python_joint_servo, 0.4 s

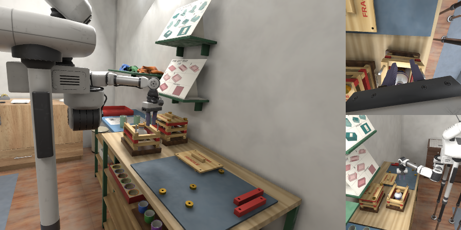R joints -87 107 81 118 71 90 42, 613 177 201, -1 0 -100, -96 -27 1, 34. Torso joints 645. Base. Camera 116 -753 490, 55 80 -21, 83 -55 9
arm.servo_j([-1.521, 1.867, 1.414, 2.062, 1.236, 1.572, 0.737])
arm.gripper.move(0.034)
torso.move(0.645)
base.move(0.000, 0.000, 0.000)

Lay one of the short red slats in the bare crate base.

arm.servo_j([-1.272, 1.907, 1.485, 2.059, 1.230, 1.490, 0.283])
